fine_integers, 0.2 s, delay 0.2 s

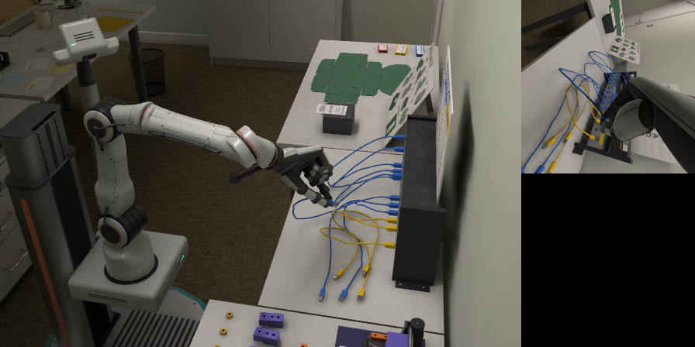R 667 25 202, 67 -11 -73, 17 99 0, 0, tips 21 53 176, 22 82 178, 9 64 89, -14 61 79, -31 59 72. Base. Camera 846 -1270 1144, -22 81 -55, 97 24 -3
66671,2461,20203,2000,23811,-779,0,2126,5336,17611,2242,8244,17797,938,6449,8922,-1414,6113,7950,-3109,5938,7200,0,0,0

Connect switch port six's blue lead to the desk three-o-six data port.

73896,4089,20003,111,22853,30,37,2336,7266,16940,2546,6327,17105,929,6453,8916,-1433,6151,7920,-3041,5919,7269,21,13,-4
